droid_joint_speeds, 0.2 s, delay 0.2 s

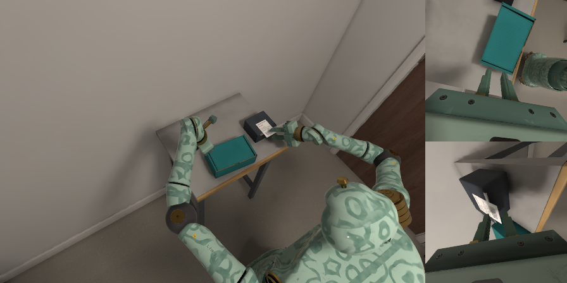R joints 47 61 -43 113 -142 52 112, 594 -264 86, 71 36 -61, -65 -1 -76, 26. L joints 102 19 -77 61 -115 105 -78, 636 78 185, 2 -34 -94, -100 -4 -1, 22. Torso joints 243. Base. Camera 192 360 1076, 44 -30 -85, -53 -85 3

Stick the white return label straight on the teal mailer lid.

[0.01, 0.01, -0.01, -0.01, 0.09, -0.03, -0.08, 1.00, 0.00, 0.00, 0.00, 0.00, 0.00, 0.00, 0.00, 0.80, 0.000, 0.000, 0.000, 0.00]
